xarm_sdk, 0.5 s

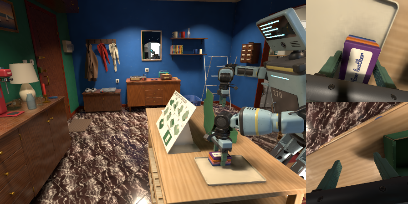R 399 -211 970, 0 0 -100, 0 100 0, 70. L 548 345 847, 0 0 -100, 21 -98 0, 65. Base. Camera 786 1101 1351, 12 -95 -28, -99 -12 -1
right.set_servo_cartesian([398.9, -211.2, 969.8, 179.9, -0.1, -179.8])
right.set_gripper_position(537)
left.set_servo_cartesian([547.7, 345.0, 847.3, 179.9, 0.1, 12.3])
left.set_gripper_position(500)
base.move(0.0, 0.0, 0.0)

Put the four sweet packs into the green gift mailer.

right.set_servo_cartesian([399.0, -211.2, 969.8, 179.9, -0.2, -179.8])
left.set_servo_cartesian([546.5, 347.5, 836.9, 180.0, 0.2, 12.3])
left.set_gripper_position(345)
